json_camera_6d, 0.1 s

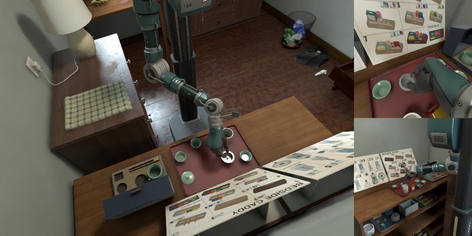R 222 159 885, 53 68 51, -50 74 -46, 5, tips 15 32 125, 16 61 125, 6 44 74, -10 40 66, -21 39 60. Base. Camera 902, -11 -57 -81
{"arm": {"position": [0.222, 0.159, 0.885], "rotation": [0.685, 0.017, -0.728, -0.502, 0.735, -0.456], "gripper": 0.005, "thumb": [0.015, 0.032, 0.125], "index": [0.016, 0.061, 0.125], "middle": [0.006, 0.044, 0.074], "ring": [-0.010, 0.040, 0.066], "little": [-0.021, 0.039, 0.060]}, "base": [0.000, 0.000, 0.000]}

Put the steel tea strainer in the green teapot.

{"arm": {"position": [0.222, 0.161, 0.887], "rotation": [0.684, 0.015, -0.729, -0.500, 0.738, -0.454], "gripper": 0.006, "thumb": [0.015, 0.032, 0.125], "index": [0.016, 0.062, 0.125], "middle": [0.006, 0.043, 0.074], "ring": [-0.010, 0.040, 0.066], "little": [-0.021, 0.039, 0.060]}, "base": [0.000, 0.000, 0.000]}
